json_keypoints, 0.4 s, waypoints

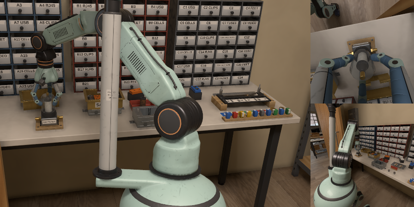R 315 506 112, -1 0 -100, 42 91 0, 48, tips 0 -31 146, 28 15 146, -27 17 146. Base. Camera -1046 99 740, 91 -2 -41, 0 -100 6
{"arm": {"points": [315.6, 505.4, 231.6, 300.7, 474.9, 111.6, 329.2, 536.3, 111.5], "thumb": [0.0, -31.5, 145.9], "index": [28.2, 15.0, 146.0], "middle": [-27.5, 16.8, 145.9]}, "base": [0.0, 0.0, 0.000]}

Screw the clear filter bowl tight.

{"arm": {"points": [315.7, 505.4, 231.4, 289.1, 499.2, 111.6, 340.6, 511.8, 111.2], "thumb": [0.0, -6.7, 135.3], "index": [-3.8, -0.9, 128.1], "middle": [3.7, -2.1, 128.4]}, "base": [-0.4, -0.3, 0.000]}
